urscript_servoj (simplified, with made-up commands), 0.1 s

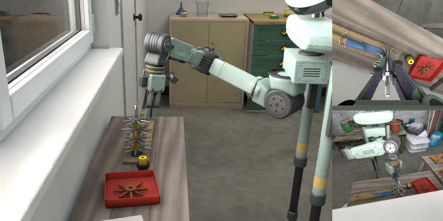R joints 38 104 -67 101 -76 103 -139, 698 132 154, 11 6 -99, -45 89 0, 6. Torso joints 514. Base. Camera 521 1411 644, 9 -93 -35, -100 -9 0
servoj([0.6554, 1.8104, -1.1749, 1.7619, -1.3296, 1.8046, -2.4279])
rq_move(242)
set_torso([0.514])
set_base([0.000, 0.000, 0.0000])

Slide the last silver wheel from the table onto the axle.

rq_move(210)
